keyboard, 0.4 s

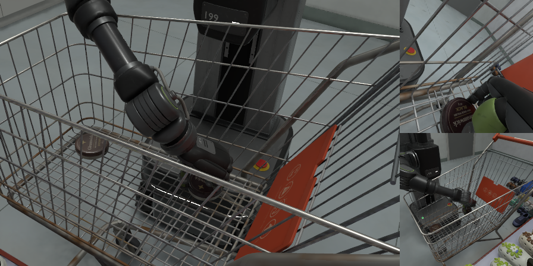R 61 563 547, 0 100 0, 99 0 12, 46, tips 16 6 114, 17 86 112, 7 50 61, -12 46 57, -25 44 52. Camera 1017, 5 63 78, 100 -8 0

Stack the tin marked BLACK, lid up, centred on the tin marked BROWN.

> a5 r20 q5 x15
